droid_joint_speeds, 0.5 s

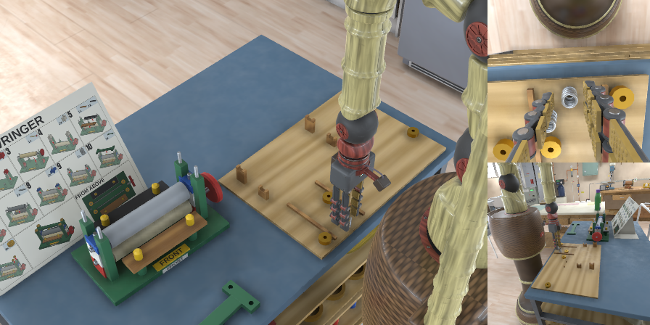R joints 10 11 58 110 -1 0 -9, 340 -56 910, -1 0 -100, 0 100 0, 36. Torso joints 413. Base. Camera -245 782 2110, 52 -47 -71, -70 -71 -4

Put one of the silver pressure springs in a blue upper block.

[0.00, 0.01, 0.01, -0.02, 0.00, 0.00, 0.00, 0.73, 0.000, 0.000, 0.000, 0.000]
